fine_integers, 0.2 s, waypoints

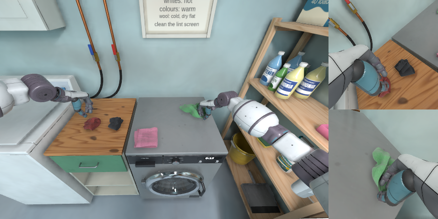R 847 -286 874, -1 1 -100, 88 47 0, 17, tips 22 39 153, 30 77 154, 6 77 154. L 692 430 1047, 1 0 -100, -99 17 -1, 14, tips 21 -41 153, 29 -76 155, 6 -76 155. Base. Head 0 40. Camera 160 0 1517, 76 0 -64, 0 -100 0
84701,-28580,87363,-16130,-26854,-41,1738,2164,3910,15317,2968,7688,15415,576,7687,15424,69197,43042,104717,-20209,24026,-87,1437,2124,-4087,15309,2942,-7555,15488,595,-7572,15480,0,0,0,-1,7002

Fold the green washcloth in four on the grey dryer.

84500,-28681,87363,-15939,-26984,-94,1051,2164,4410,15317,2968,7388,15415,576,7188,15424,69170,43019,104682,-20208,24026,-88,1427,2121,-4095,15310,2953,-7560,15442,592,-7683,15462,3,-4,3,-4,7002
